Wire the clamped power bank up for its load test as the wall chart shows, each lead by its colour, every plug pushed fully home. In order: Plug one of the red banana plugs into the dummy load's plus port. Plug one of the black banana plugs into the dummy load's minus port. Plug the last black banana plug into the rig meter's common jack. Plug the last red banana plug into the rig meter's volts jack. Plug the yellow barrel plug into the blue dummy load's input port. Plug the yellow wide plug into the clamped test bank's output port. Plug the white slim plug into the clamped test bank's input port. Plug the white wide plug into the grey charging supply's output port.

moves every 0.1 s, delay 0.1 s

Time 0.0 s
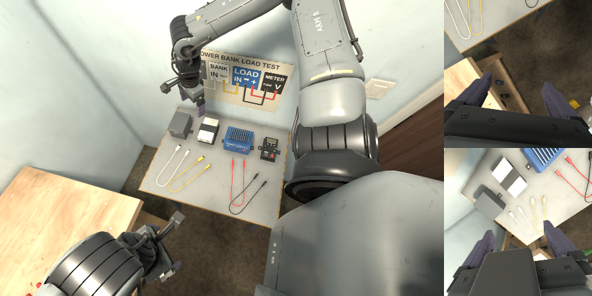C563 R469651371493600501566505425094e538544366 L462643247501600507562505422094e432547180 E425563

hold
B500501498
B500502493
B501505485
B502508477
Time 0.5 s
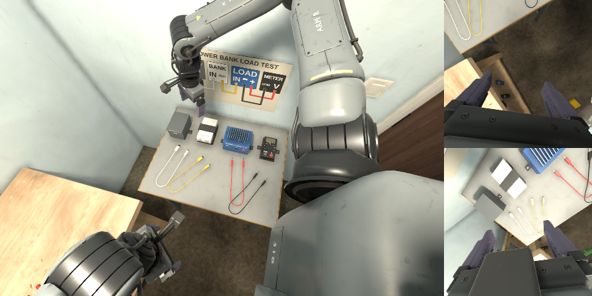C563 R469651371493600501566505425094e537544366 L462643247501600507562505422094e432547180 E425563

B502510470
B502512463
B502514456
B503516450
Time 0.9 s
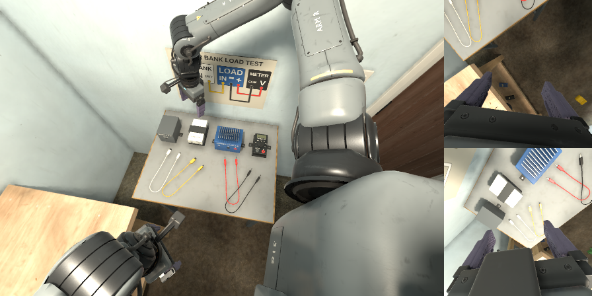C563 R469651371493600501566505425094e536544367 L462643247501600507562505422094e433547179 E425563

B504518445
B504520440
B504521434
B505523430
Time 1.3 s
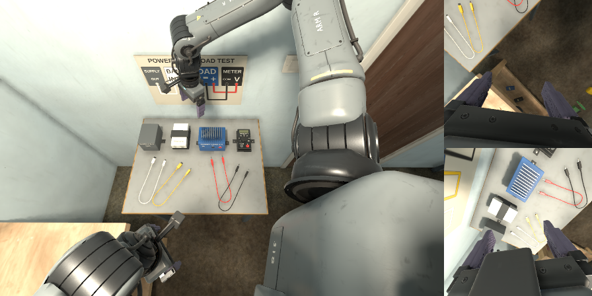C563 R469651371493600500566505425094e535544367 L462643247501600507562505422094e433547178 E425563

B506524426
B506525423
B506525421
B506526419
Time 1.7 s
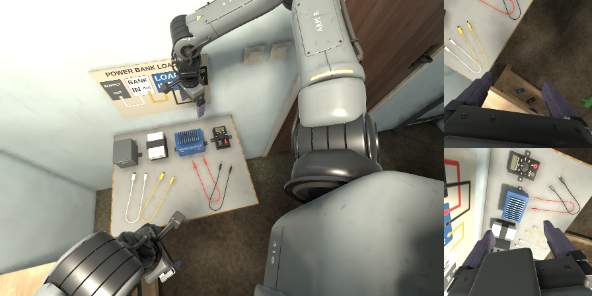C563 R469651371493600500566505425094e534544367 L462643247501600507562505422094e434547178 E425563

B506527418
B506527417
B506526417
B506526419
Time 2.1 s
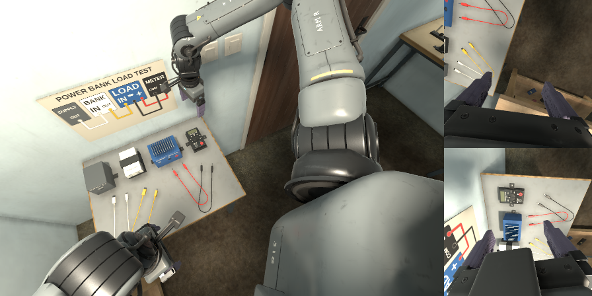C563 R469651371493600500566505425094e534544367 L462643247501600507562505422094e434547178 E425563

B506526420
B505525423
B505524426
B505523429
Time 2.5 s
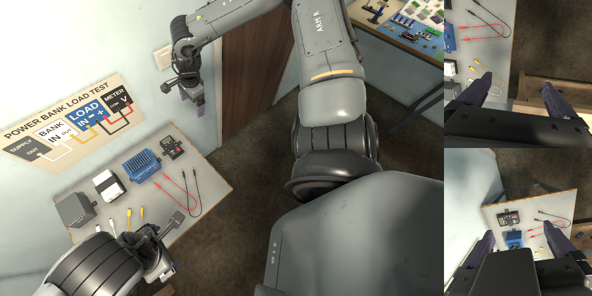C563 R469651371493600500566505425094e535544367 L462643247501600507562505422094e433547178 E425563

B505522433
B504520438
B504518444
B503516449
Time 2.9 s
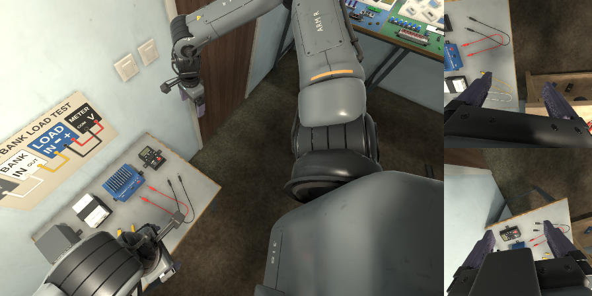C563 R469651371493600500566505425094e535544367 L462643247501600507562505422094e433547179 E425563

B503514456
B502512462
B502510469
B501508476
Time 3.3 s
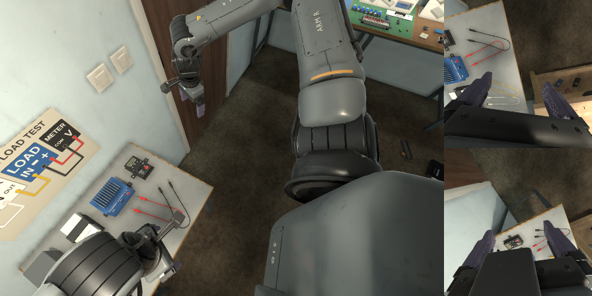C563 R469651371493600500566505425094e537544366 L462643247501600507562505422094e432547179 E425563

B501506484
B500503491
hold
hold
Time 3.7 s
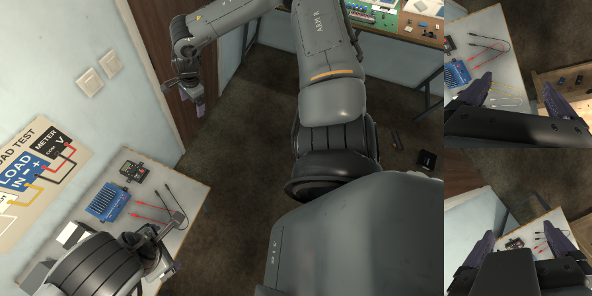C563 R469651371493600500566505425094e538544366 L462643247501600507562505422094e432547180 E425563

hold
E501500
E513500
E537499
E569499
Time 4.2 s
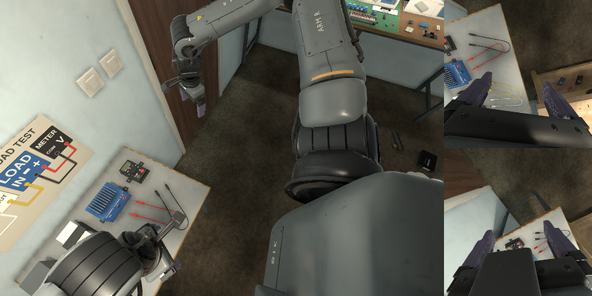C563 R471651371493600501565505424094e540544365 L462643247501600507561505421094e431547181 E426563

E600499
E626499
E644498
E651498
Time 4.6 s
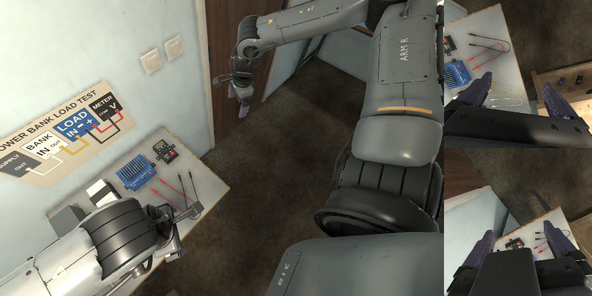C563 R523651372494600503532505406094e585544341 L470644260504600506528505404094e417547210 E448563

E647498
E633498
E609498
E577499
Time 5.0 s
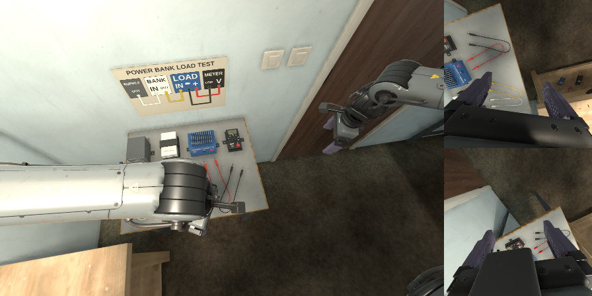C562 R602652330497600506469505405094e633544268 L492644272507600503465505407094e419547264 E484562

E544500
hold
hold
hold
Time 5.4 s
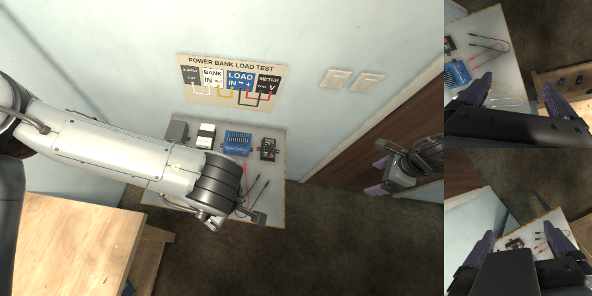C562 R624652300499600507445505416094e638544232 L502644273507600501441505419094e430547284 E500562

hold
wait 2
L496502505501496499460
L491504511503491499460
L485507519505485498460
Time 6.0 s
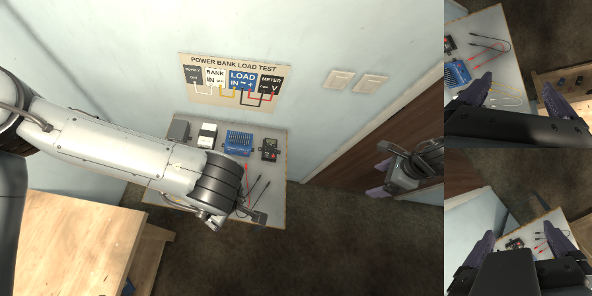C562 R625652299499600507445505417094e638544231 L502644274508600502443506418094e429548284 E500562

L479510526507479496500
L473512533509473494500
L469513538510469493460
L467514541510467492472
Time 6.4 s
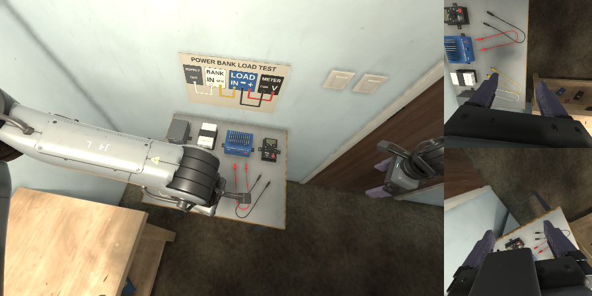C562 R625652299499600507445505417094e638544231 L493648285511598515471517406064e419551283 E500562

L467514541510467490500
L467514541510468488500e463517488
L467514541510469487500e463517485
L467514541510470485500
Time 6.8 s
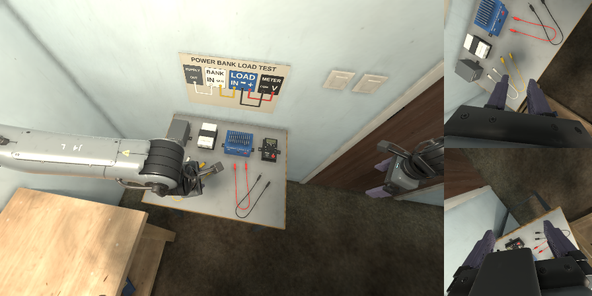C562 R625652299499600507445505417094e638544231 L478654302513593535523531408036e403559279 E500562

L467514541510470483500
L467513541510471482500
L467513541509472480500
L467513540509473479500
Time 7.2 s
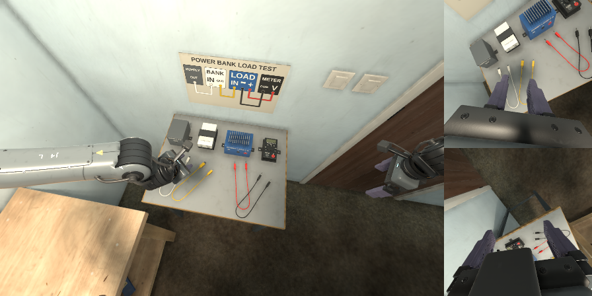C562 R625651299499600507445505417094e638544231 L464660320514583554568532434036e387569270 E500562

L467512540510475478500e476520477
L471510536509478479500
L475508531508482482500
L483506522506487487500
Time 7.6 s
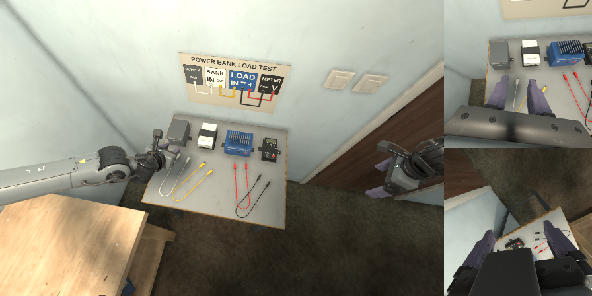C562 R624651299499600507445505417094e638544231 L449666337514571569594512468036e377578261 E500562

L490503514504492492500
L496500508502497496500
hold
hold
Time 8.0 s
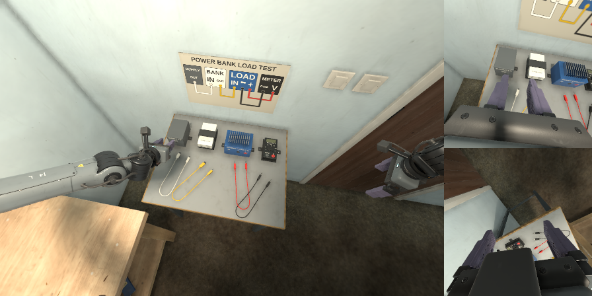C562 R625651299499600507445505417094e638544231 L443668344513565575598500482036e375582258 E500562

hold
hold
hold
L501500500
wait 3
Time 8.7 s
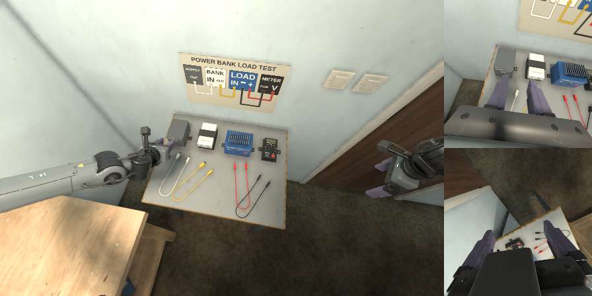C562 R625651299499600507445505417094e638544231 L444668344514565575598500482036e375582259 E500562

hold
R502501500501501500500
R506503501503503500500
R511506501504505500500e505506491
R514509501505507501500e506507488
R516511502507508501500e508511483
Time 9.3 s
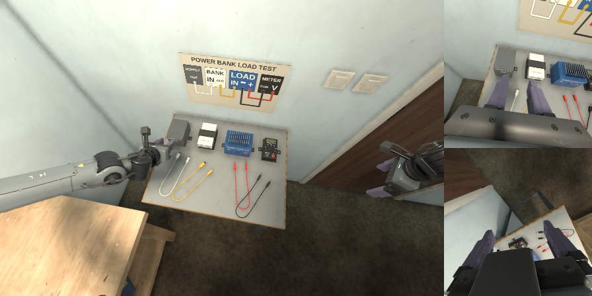C562 R627653299499599510441508419094e639546228 L444668344514565575598500482036e375582259 E500562

R518515501509510501500e510517478
R518519502510512501500e510522478
R516523503511514502500e509526478
R512527503512515502500e508531478
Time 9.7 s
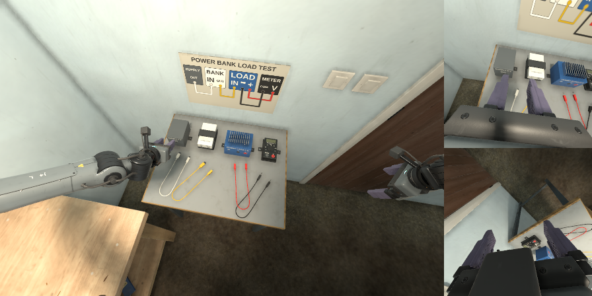C562 R635659300500597523430516431094e643553220 L444668344514565575598500482036e375582259 E500562

R506531504512515503500e507539478
R498535507512515504500 L500500500
R489538511512516505500e500545488
R480540514511516505500e497549494
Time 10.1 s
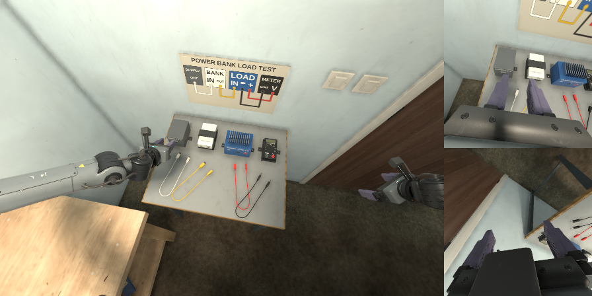C562 R638673302502592540415522452094e646570211 L444669344514565575598500482036e376582259 E500562

R468539518511515506500e493550501
R456536524511514506500e489550507
R446535525510513507500e485549514
R437527529510512507500e481546521
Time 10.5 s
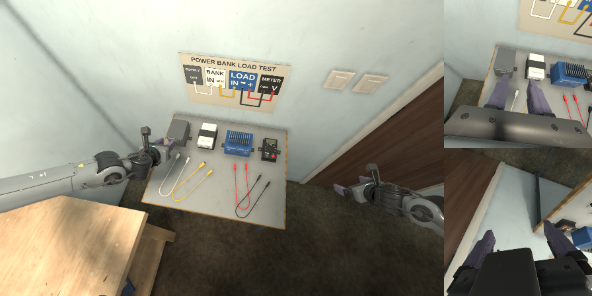C562 R625690309505585553405520477094e643591211 L444668344514565575598500482036e375582259 E500562

R430520531509510506500e478542527
R424514530508508506500e474539532
R421506530508507506500e472532536
R420499527507505505500e469526539
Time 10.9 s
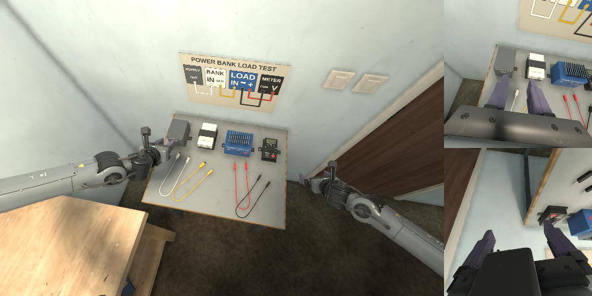C562 R594700322505578563401512494094e633610223 L444668344514565575598500482036e375582259 E500562

R421494524507503504500e468520540
R422491519506502504500e467515540
R426488514505501504500e467510539
R433486510505500503500e469505535
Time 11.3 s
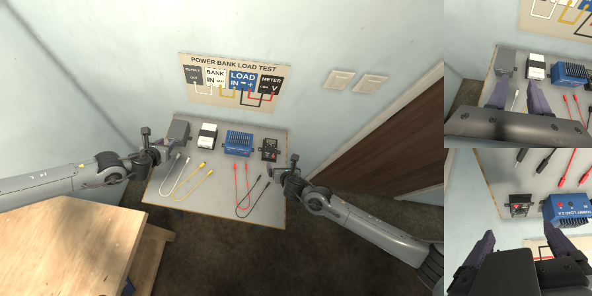C562 R560698333504571570400505501094e619620240 L444668344514565575598500482036e375582259 E500562

R440486506505499502500e470502531
R447488503504498502500e473499527
R455489501503498501500e476498523
R464490500503498501500e480497519
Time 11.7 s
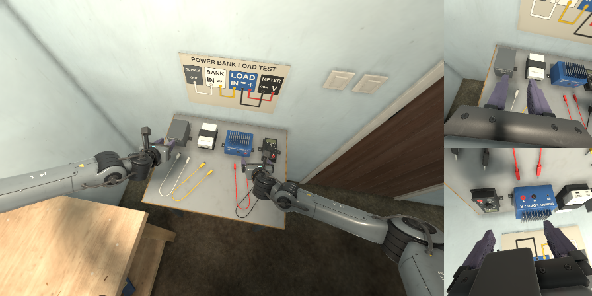C562 R532692336500566575400501500094e606621254 L444668344514565575598500482036e375582259 E500562

R472492499502498501500e485497515
R480494499501498500500
R487496500501499500500
R494499499
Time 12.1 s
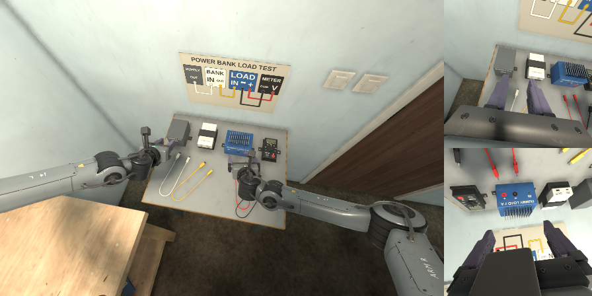C562 R519688335498564577400500497094e598620261 L444668344514565575598500482036e375582259 E500562

hold
hold
hold
L500501500
R500504500e500503501 L500505500e500504500
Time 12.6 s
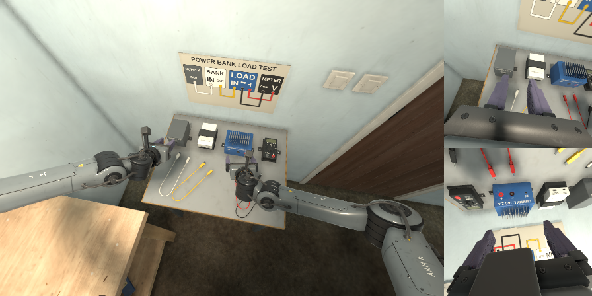C562 R518688335498563577400500497094e597620261 L444668344514565575598500482036e375582259 E500562

R500511500e500509501 L500511500e500511500
R500517500e500517500 L500517499e500517500
R500522500e499521500 L500522500e501521500
R500526500e498522500 L500525500e501524501
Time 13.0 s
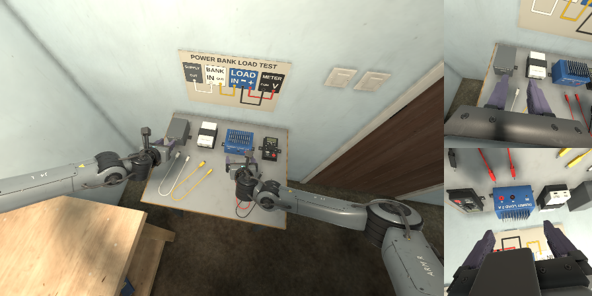C562 R518688335498563577400500497094e597620262 L444669344514565575598500482036e375582259 E500562

R500523500e499521500 L500523500e501522500
R500520500e500520500 L500520500e500520500
R500521500e500520500 L500521500e500520500
R500521500e500520500 L500521500e500521500
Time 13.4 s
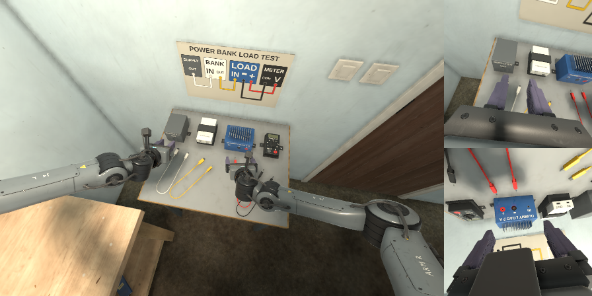C562 R518689335498563577400500497094e597620262 L444670344514565575598500482036e376583259 E500562

R500519500e500520500 L500520499e500520500
R500519500e501519500 L500519500e500519500
R500519500e501519500 L500519500e500520500
R500520500e500520500 L500519500e500520500
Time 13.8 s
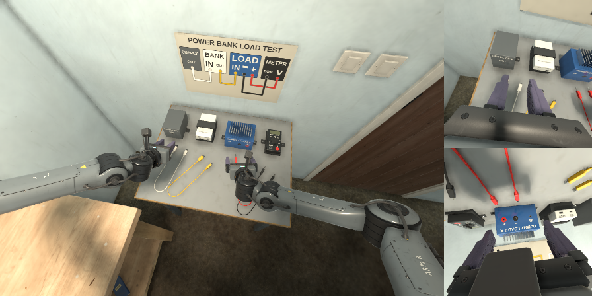C562 R518690335498563577400500497094e597620262 L444670344514565575598500482036e376583259 E500562

R500518500e501520500 L500518500e500519500
R500514500e503519500 L500514500e499518499
R501507500e502512500 L500508500
Re501504499
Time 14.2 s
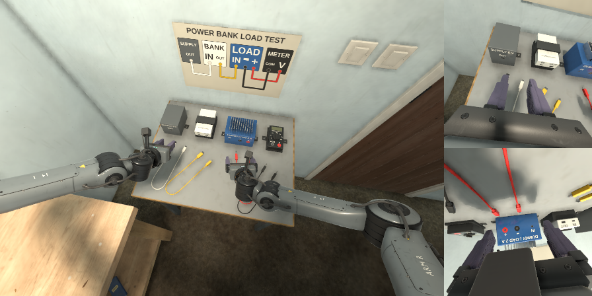C562 R518688335498563577400500497094e597620262 L444669343514565575598500482036e376582259 E500562

hold
hold
R499501500
R499501500500500500460
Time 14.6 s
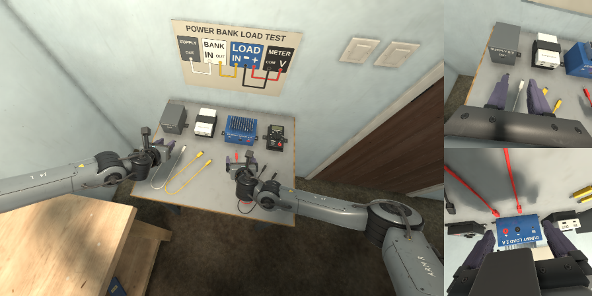C562 R518688335498563577400500497094e597620261 L444668344514565575598500482036e375582259 E500562

R499502501500500500460
R500503503500500500460
R499506506
R498509509500500500460
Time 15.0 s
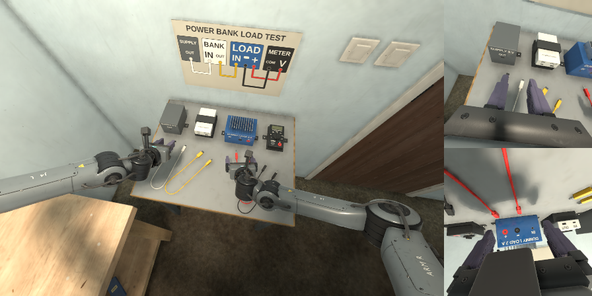C562 R518688336498563577400500497090e597620262 L444668344514565575598500482036e375582259 E500562

R497511511501500500460
R497512511501500500465
R497512511
R498512510
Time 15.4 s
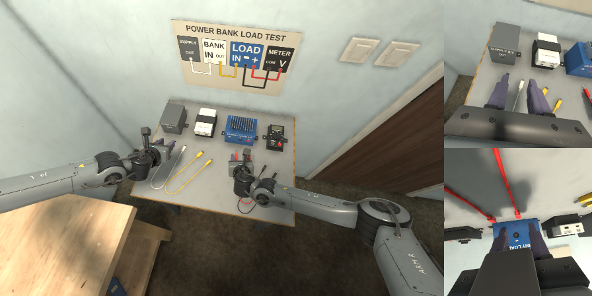C562 R517693340498563578400500497033e593621263 L444668344514565575598500482036e375582259 E500562

R498512508
R499513506
R499512504
R500509502
